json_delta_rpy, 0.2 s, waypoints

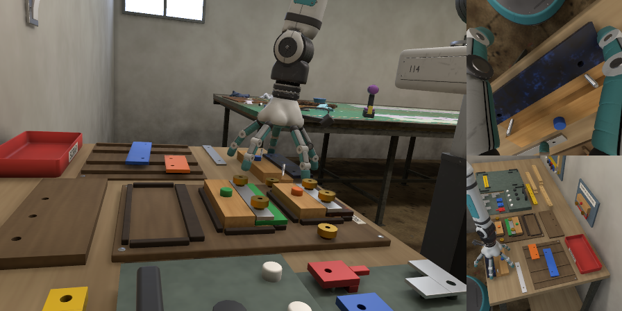R 393 -168 4, 7 0 -100, 100 2 7, 158, tips 0 -103 139, 99 -32 138, 60 83 139, -60 83 139, -100 -32 138. Base. Camera 672 543 195, -24 -94 -23, -97 23 8

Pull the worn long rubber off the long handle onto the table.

{"arm": {"position": {"x": -0.6, "y": -0.6, "z": -6.0}, "thumb": {"thumb_x": 0.0, "thumb_y": -0.5, "thumb_z": -0.5}, "index": {"index_x": -15.7, "index_y": 1.9, "index_z": 6.9}, "middle": {"middle_x": 0.3, "middle_y": 0.2, "middle_z": -0.2}, "ring": {"ring_x": -0.5, "ring_y": 0.5, "ring_z": -0.5}, "little": {"little_x": 15.5, "little_y": 1.7, "little_z": 7.0}}, "base": {"forward": 0.0, "left": -0.2, "turn_left": 0.0}}
